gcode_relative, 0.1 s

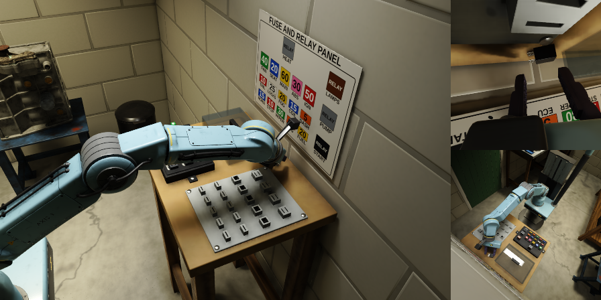R 860 42 892, 63 32 -71, -45 89 0, 41. Base. Camera 425 -567 1509, 31 71 -63, 92 -40 0

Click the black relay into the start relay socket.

G91 G1 X-0.4 Y0.1 Z-5.8
